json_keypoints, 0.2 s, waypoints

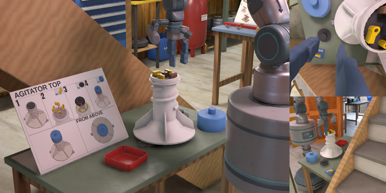R 574 24 276, 1 0 -100, 1 100 0, 41. Base. Camera -925 1053 778, 81 -48 -34, -51 -86 0
{"arm": {"points": [572.2, 24.1, 395.6, 573.4, -6.4, 275.7, 573.9, 54.4, 275.6]}, "base": [0.0, 0.0, 0.000]}

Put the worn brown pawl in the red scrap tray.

{"arm": {"points": [533.8, 59.3, 425.6, 536.9, 29.5, 305.5, 531.6, 90.2, 305.7]}, "base": [0.1, 0.0, 0.000]}
